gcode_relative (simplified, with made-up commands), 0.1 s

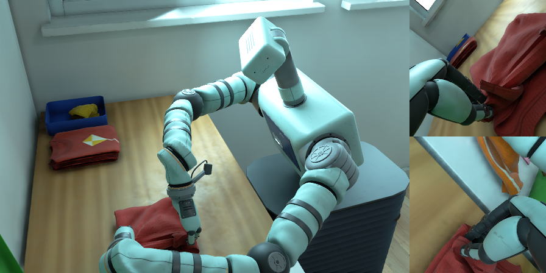R 511 234 817, 0 -21 -98, 0 98 -21, 3, tips 13 27 105, 18 42 105, 5 42 105. L 660 234 816, 0 -35 -94, 0 94 -35, 1, tips 12 -30 105, 14 -45 105, 2 -42 106. Base. Camera 677 906 1536, -24 -81 -53, -96 29 0

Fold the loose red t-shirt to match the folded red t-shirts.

T1 G91 G1 X0.0 Y0.0 Z0.0 A0.0 B0.0 C0.0 S0.0
T2 G91 G1 X0.1 Y0.5 Z0.0 A0.5 B0.1 C0.2 S0.0
T2 M100 (thumb) -0.1 1.1 0.5
